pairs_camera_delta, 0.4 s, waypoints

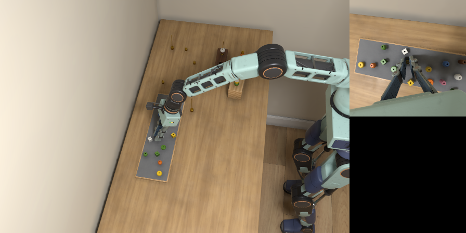R -70 77 1688, -31 61 73, -23 -80 56, 13. Base. Camera 1468, -3 -56 -83

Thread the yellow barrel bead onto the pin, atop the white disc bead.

position x=+11 y=-34 z=-14 grip=-1 | base forward=+0 left=+0 turn_left=+0.0
